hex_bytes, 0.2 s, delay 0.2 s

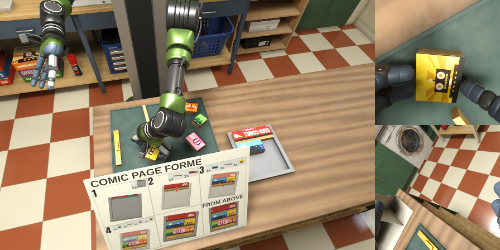R -421 537 503, -20 56 -81, -68 51 52, 126, tips 0 -75 146, 12 74 147, -12 74 147. L -97 766 396, -1 100 1, -94 -1 35, 48, tips 0 33 129, 12 -32 131, -12 -32 131. Base. Camera 794, 3 83 56, 100 -4 0

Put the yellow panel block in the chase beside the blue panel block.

800800800800800800000800800800800800800800800800800800800800800800B168007BE800800842800800842800800800800
